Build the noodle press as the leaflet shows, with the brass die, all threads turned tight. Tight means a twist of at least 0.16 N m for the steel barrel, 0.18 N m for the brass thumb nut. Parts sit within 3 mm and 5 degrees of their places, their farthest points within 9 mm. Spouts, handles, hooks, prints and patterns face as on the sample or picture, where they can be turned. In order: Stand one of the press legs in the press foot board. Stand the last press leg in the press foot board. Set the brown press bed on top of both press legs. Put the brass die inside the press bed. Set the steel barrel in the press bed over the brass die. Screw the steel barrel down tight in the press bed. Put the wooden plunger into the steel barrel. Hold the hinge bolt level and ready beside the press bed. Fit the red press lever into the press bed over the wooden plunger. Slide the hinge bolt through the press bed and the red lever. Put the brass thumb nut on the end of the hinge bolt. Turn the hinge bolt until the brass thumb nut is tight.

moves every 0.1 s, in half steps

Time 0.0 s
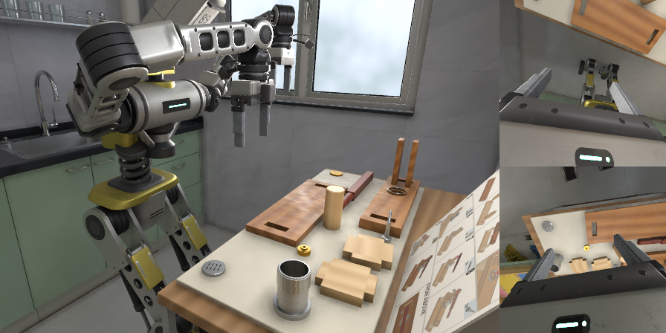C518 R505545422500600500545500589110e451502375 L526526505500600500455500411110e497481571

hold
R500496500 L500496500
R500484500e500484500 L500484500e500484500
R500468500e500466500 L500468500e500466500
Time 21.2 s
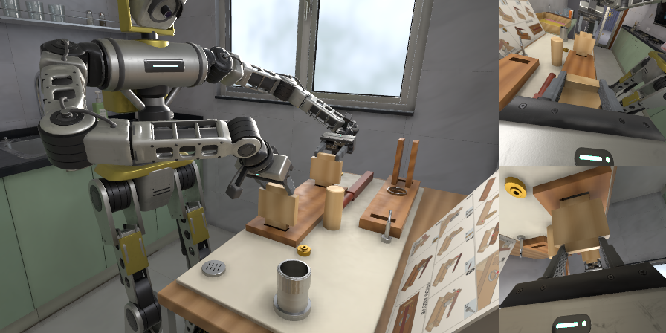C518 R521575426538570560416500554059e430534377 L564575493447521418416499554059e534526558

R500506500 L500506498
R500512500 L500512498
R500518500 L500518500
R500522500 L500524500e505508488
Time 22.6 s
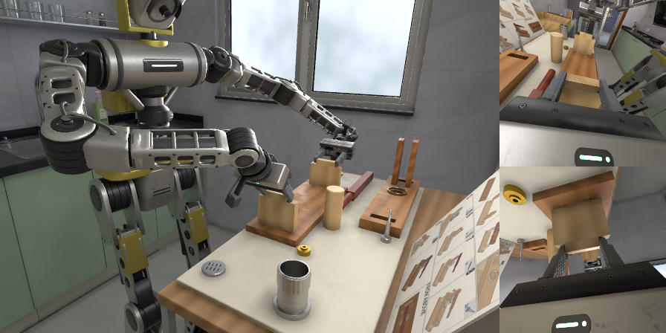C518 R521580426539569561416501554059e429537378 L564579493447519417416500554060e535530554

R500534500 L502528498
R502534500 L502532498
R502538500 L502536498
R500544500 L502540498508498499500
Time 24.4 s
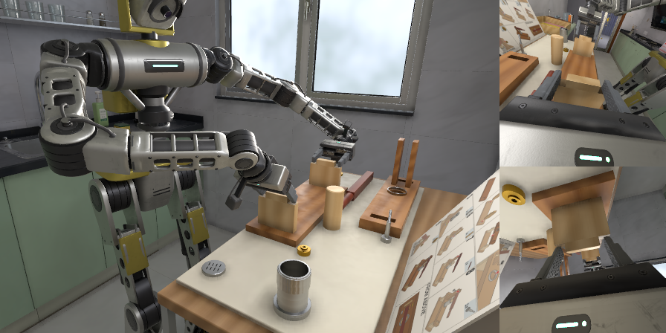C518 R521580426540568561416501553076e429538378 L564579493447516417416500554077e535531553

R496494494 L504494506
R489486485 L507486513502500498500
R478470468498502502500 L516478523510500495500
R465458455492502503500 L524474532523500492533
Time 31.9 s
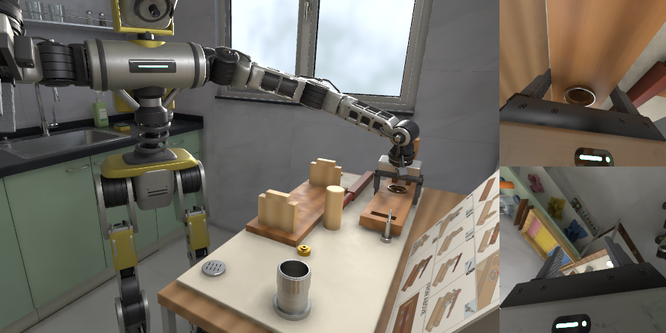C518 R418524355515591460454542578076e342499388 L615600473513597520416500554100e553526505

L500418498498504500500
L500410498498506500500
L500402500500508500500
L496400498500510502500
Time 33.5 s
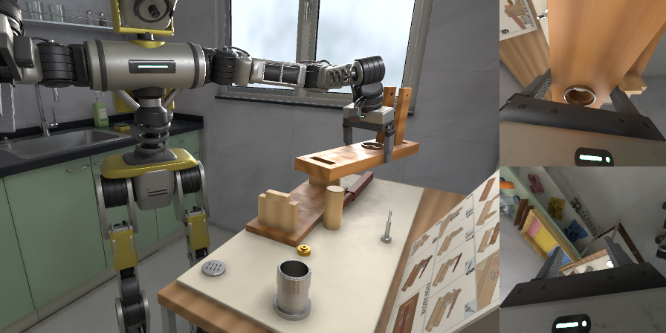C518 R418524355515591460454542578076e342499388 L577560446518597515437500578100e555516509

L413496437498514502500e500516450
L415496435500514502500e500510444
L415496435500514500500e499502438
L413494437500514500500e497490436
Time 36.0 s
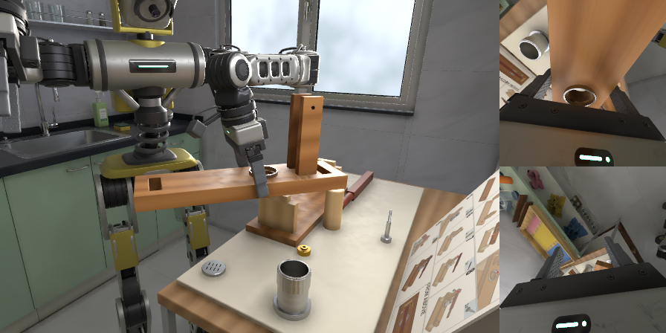C518 R422524355517591461452542577076e344499386 L506561395522597508468499595100e533507450

B500500541
R502500502 L500496502 B500500551
R502500502 B500500560
R502498500 L500494502 B500500567
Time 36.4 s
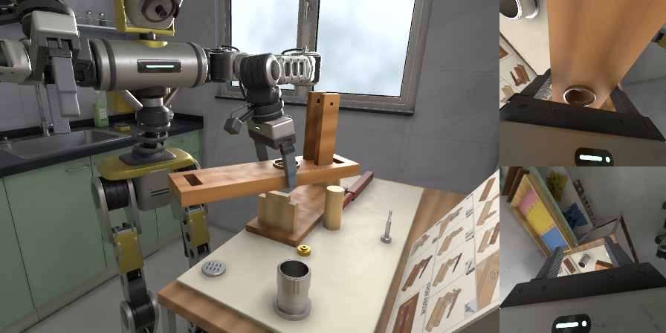C518 R444525356523591464440542568076e360499374 L520561409520597512453499588100e538507466

R502498500 L502494502 B500500572
B500500575
B500500576
L498494500500500498500 B500500576
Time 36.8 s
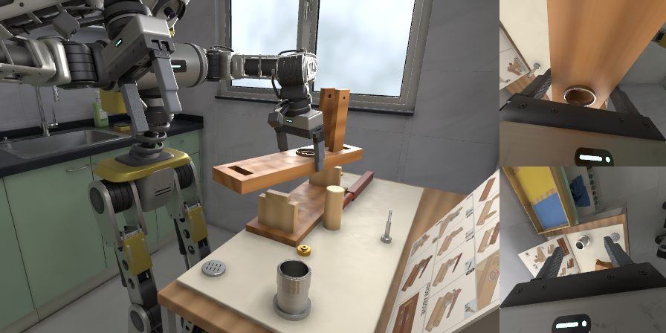C518 R473524363530591471426542552076e387499362 L536561433517597516434499575100e539507492

B500500573
B500500569
B500500562
B500500554
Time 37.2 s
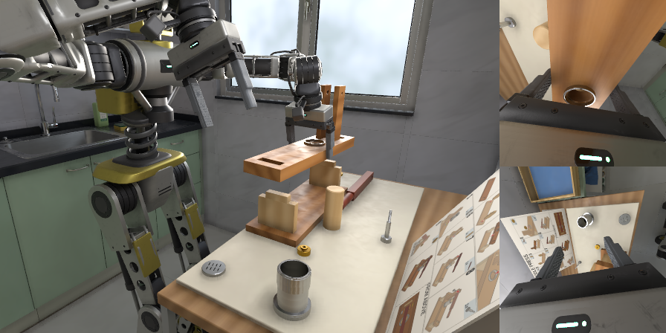C518 R497524375536591477417542536076e414499357 L544561456514597519420500560100e536507516

B500500544
R496500500 L498494498 B500500534
B500500522
B500500510
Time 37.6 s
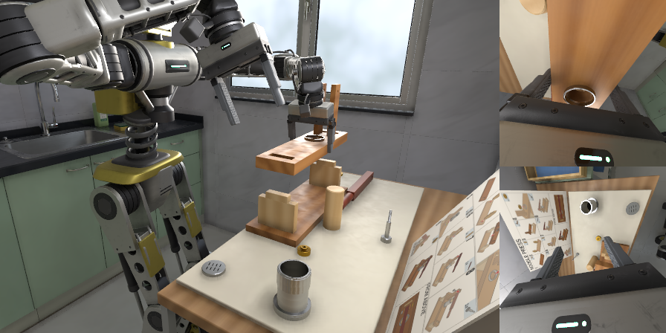C518 R507524382538591480414542529076e428499356 L546561467512597520415500553100e532507527

R496500498 L498494496
hold
hold
hold
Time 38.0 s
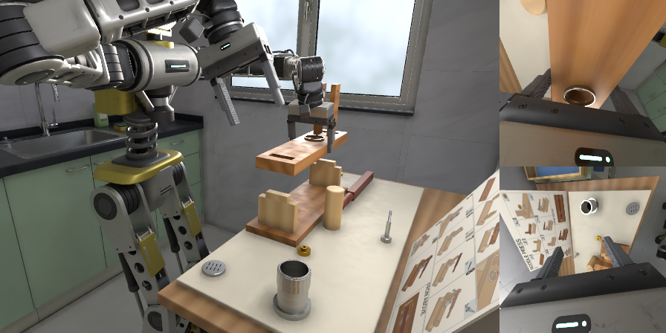C518 R506524382538591481414542529076e428499356 L546561466512597520415500553100e532507527

L498504498
L496518496
L494538494500502500500
L495550492
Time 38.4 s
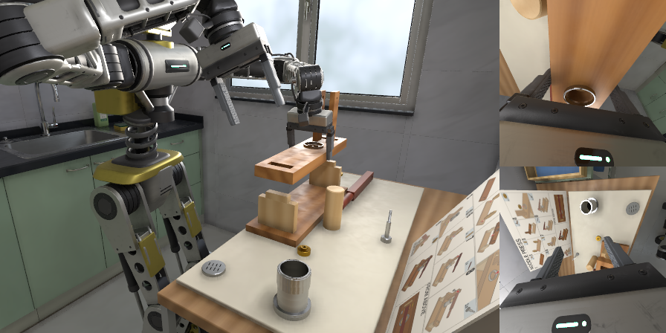C518 R506524382538591481414542529076e428499356 L546567465512597520415500553100e531509526

L495546492500502500500
L498532496
L498512500
L498500500
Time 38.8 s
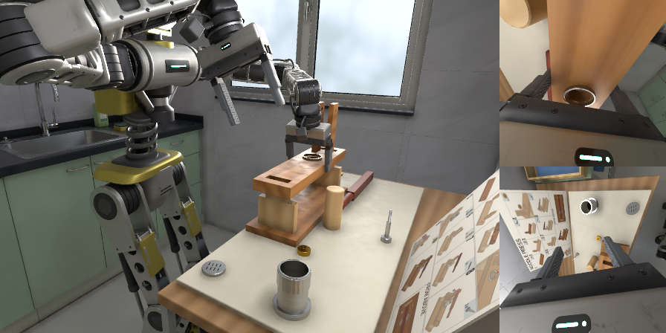C518 R507524382538591481414542529076e428499356 L545574465512597520416500554100e531514525

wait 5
L498492500
hold
hold
hold
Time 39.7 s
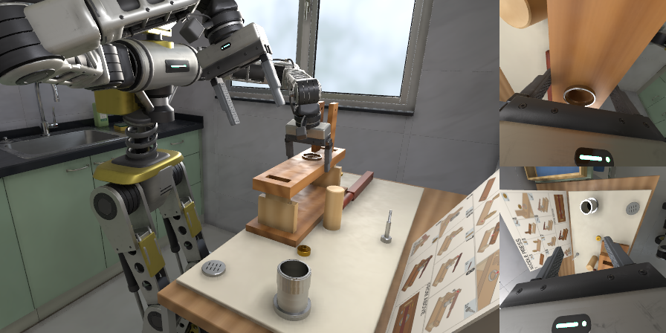C518 R507524382538591481414542529076e428499356 L545574465512597520416500554100e531514525

L500498500
L500500498
L500502498498500500500
L500502498
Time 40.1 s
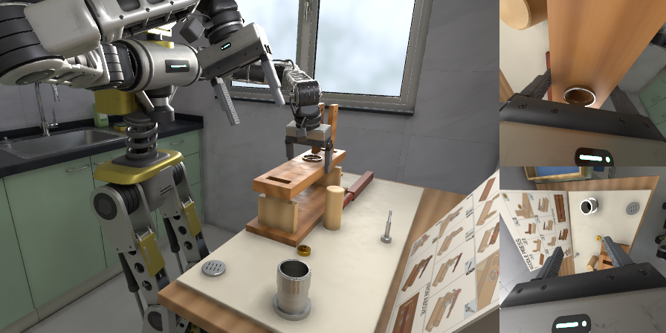C518 R507524382538591481414542529076e428499356 L545575464512597519416500554100e531514525

L500504500
L500506500500500498500
L500510500
L500514500
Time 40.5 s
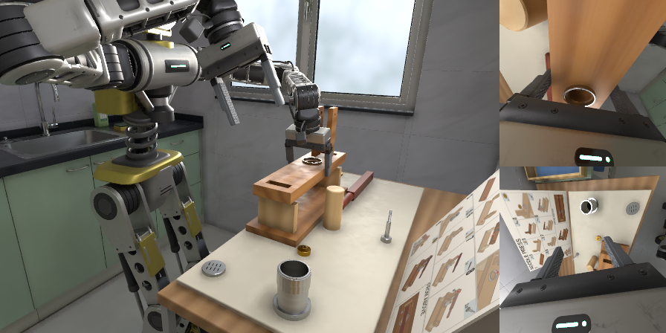C518 R506524382538590481414542529076e428499356 L546578464513597519416501554100e531515525

L500518500
L498516500
L500516500
L498508500
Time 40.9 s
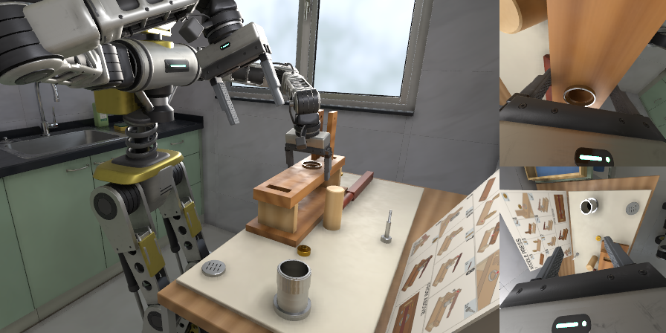C518 R506524382538590481414542529076e428499356 L546580464513597519416501554100e531517525

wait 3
L500506500
L500502500
L500498500
L500500500500500500510
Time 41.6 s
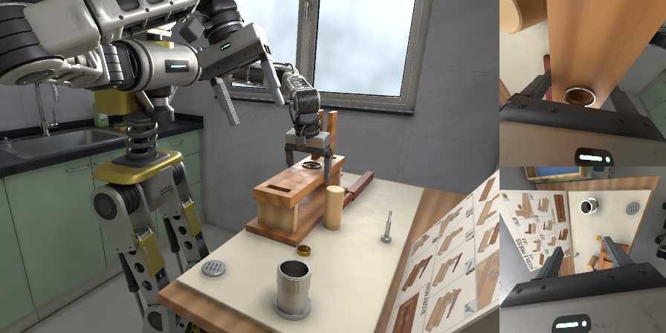C518 R506524382538590481414542529076e428499356 L546580464513597519416501554100e531517525

hold
hold
hold
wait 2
L498488498
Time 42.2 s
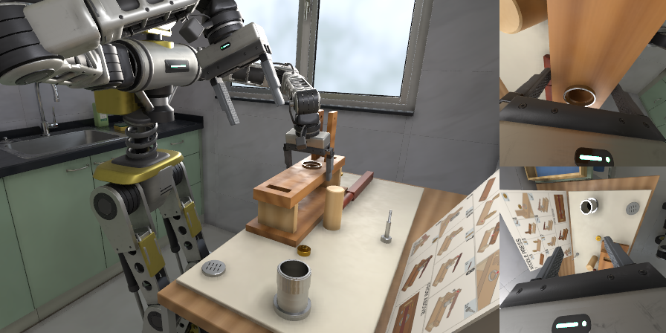C518 R506524382538590481414542529076e428499356 L546580464513597519416501554110e531517525

L496476496
L493460489
L491452485500500500460
L488458479500500500460
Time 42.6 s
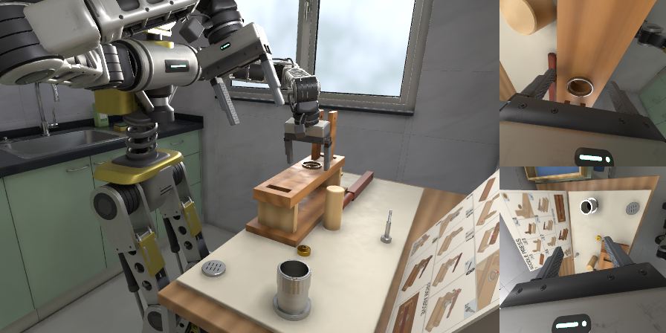C518 R506524382538590481414542529076e428499356 L544571462513597519416501554084e531513524

L484474477500500500460
L487490481500500500460
L493498487500500500460
L496500494500500500469
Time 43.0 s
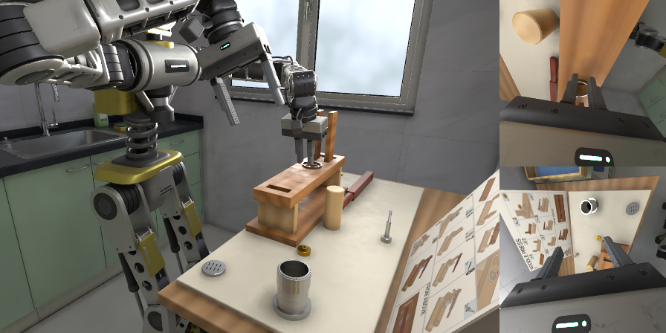C518 R506524382538590481414542529076e428499356 L542569458513597519416501554005e530512520

L498502498
L500506500
L500510500
L500516500
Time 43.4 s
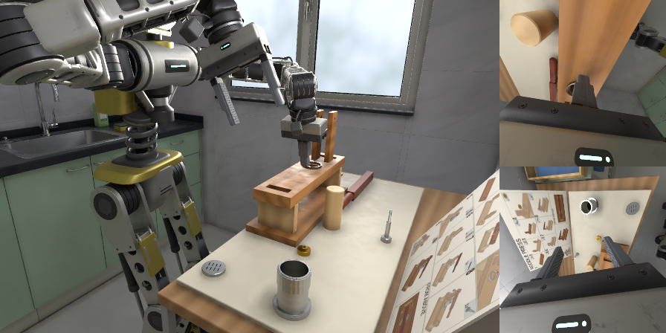C518 R506524382538590481414542529076e428499356 L541570458513597519416501554000e530512520

L500522500
L500524500
L500524500
L500518500
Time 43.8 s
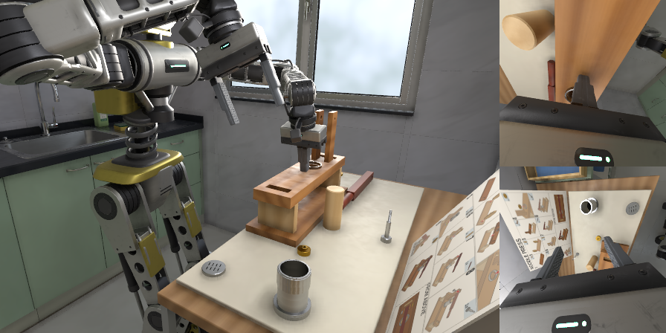C518 R506524382538590481414542529076e428499356 L541574458513597519416501554000e530514519

L500516500
L500518500
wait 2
L500522500
L500528500
L500532500
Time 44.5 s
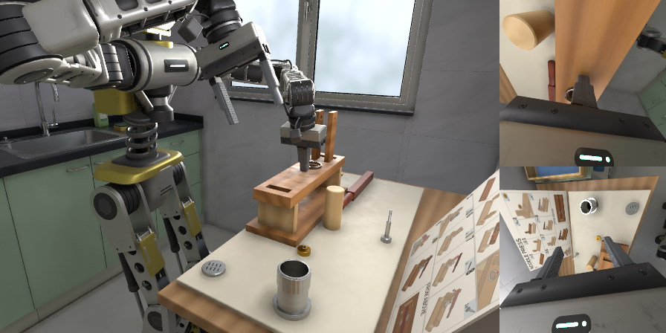C518 R506524382538590480414542529076e428499356 L541574458514597519416502554000e530515519

L500538500
hold
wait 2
L498528502
L500512502
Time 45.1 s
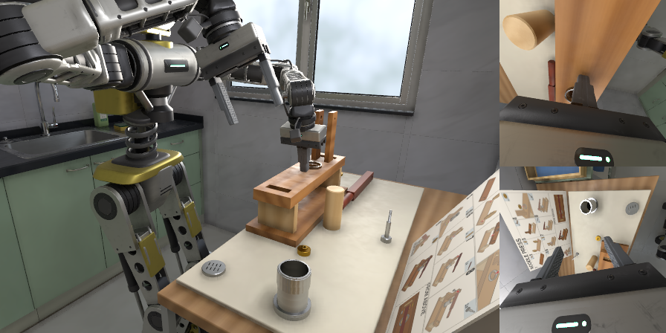C518 R506524382538590481414542529076e428499356 L541574458514597519416502554000e530515519

L502484504500502504500
L508452507500504502540
L521420516500510502540
L532410525500516504540
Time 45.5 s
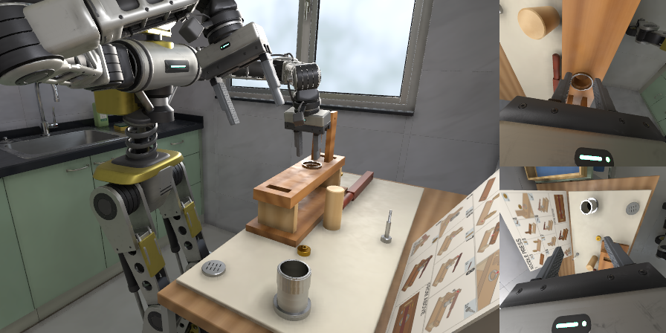C518 R506524382538590481414542529076e428499356 L544562460513598518419500559053e531510522

L546404532500520506526
L553402538499524508500e499430534
L555404542497526508500e497428534
L555408542497528508500e494436530
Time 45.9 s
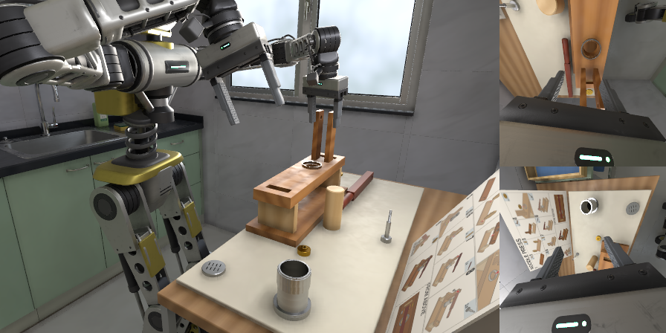C518 R506524382538590481414542529076e428499356 L556541469510598515431496573066e531496529

L553428546497528508500e494450528
L550454552499528508500
L546484560498528506500
L539512565498526506500
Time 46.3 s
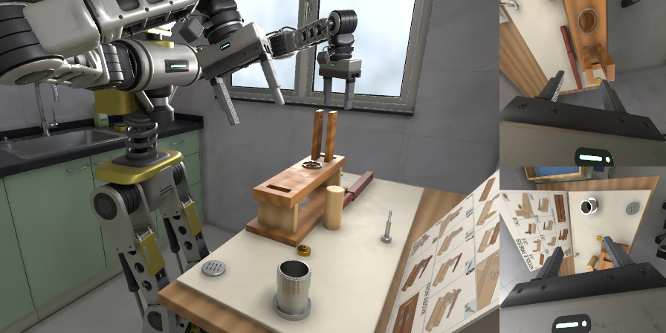C518 R506524382538590481414542529076e428499356 L566533481508599511448494585066e530490537

L533544571498526506500
L528568574498528506500
L528582578498528506500
L528586578498528504500
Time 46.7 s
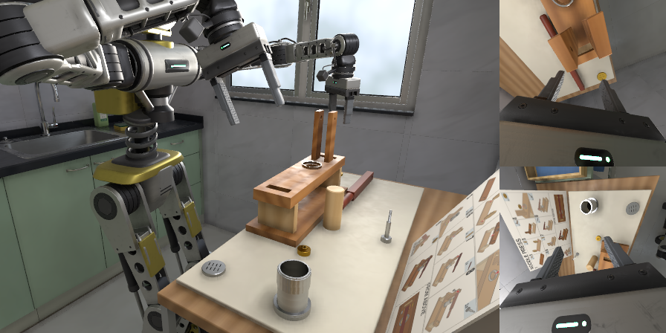C518 R506524382538590481414542529076e428499356 L573548497505600508467494594066e530497550

L526588578496528504500
L524588580496528506500
L526588580498528504500
L528588580496526504500
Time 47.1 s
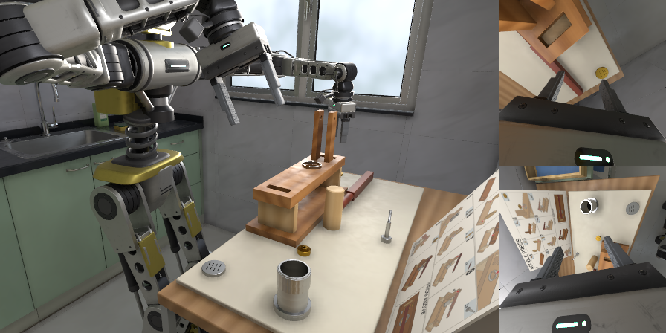C518 R506524382538590481414542529076e428499356 L579567515503600505488496599066e527506562

L526588580496526504500
L526586580496528504500
L526586578496528504500
L524584574496526502500
